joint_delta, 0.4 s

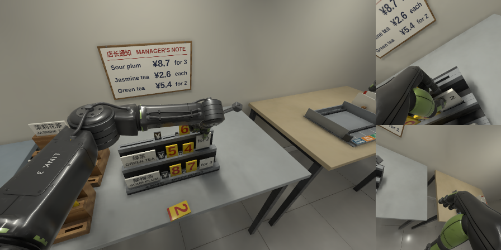R joints 138 67 -91 103 -84 98 -144, 412 -338 476, 0 0 -100, 100 0 0, 96, tips 15 -12 123, 21 106 124, 4 106 125, -13 107 122, -28 104 102. L joints 91 12 -94 80 52 -86 102, 601 21 181, 9 -9 -99, -87 -49 -4, 0, tips 15 -38 124, 16 -55 125, 6 -45 64, -10 -42 58, -21 -41 52. Torso joints 476. Base. Head 9 37. Camera 110 11 608, 79 12 -61, 15 -99 0

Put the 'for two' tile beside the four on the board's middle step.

Rt500500500 L481501492499482516501500t501493498i501507498m500500500r500501500l500500500 B500500500
